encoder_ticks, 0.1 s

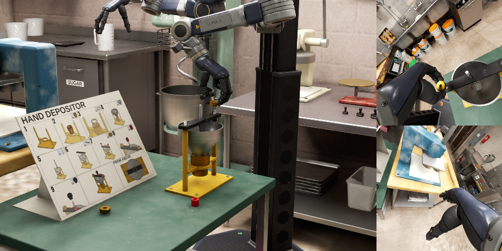R joints 61 96 -62 108 77 -90 45, 483 -239 1197, 0 0 -100, 100 0 0, 96, tips 15 -12 123, 21 106 124, 4 106 125, -13 107 122, -28 104 102. L joints 56 100 -104 100 90 -111 169, 377 359 1031, 0 0 -100, 61 -79 0, 23, tips 15 -28 124, 24 -66 125, 7 -66 125, -10 -43 56, -22 -41 51. Torso joints 643. Base. Camera 1233 1873 1419, -44 -86 -26, -89 45 0
2742,3136,1347,3274,2921,1028,2564,96,15,-12,123,21,106,124,4,106,125,-13,107,122,-28,104,102,2690,3183,869,3185,3075,784,3967,23,15,-28,124,24,-66,125,7,-66,125,-10,-43,56,-22,-41,51,643,0,0,2048

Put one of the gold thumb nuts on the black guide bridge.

2742,3136,1347,3274,2921,1028,2564,96,15,-12,123,21,106,124,4,106,125,-13,107,122,-28,104,102,2688,3177,859,3184,3069,793,3968,8,15,-37,122,23,-62,124,6,-61,123,-10,-43,56,-21,-41,52,643,0,0,2048
